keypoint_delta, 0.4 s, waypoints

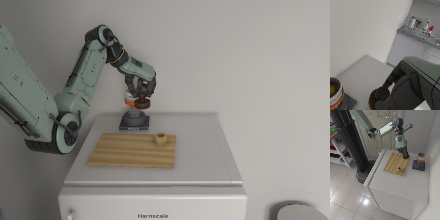R -85 362 1019, -3 95 31, 99 0 11, 16, tips 19 32 149, 20 81 150, 8 54 76, -13 50 68. Camera 551, 0 39 92, 100 0 0

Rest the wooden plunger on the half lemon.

R469461588519500504488500499t501509498i501491498m500500500r500502499
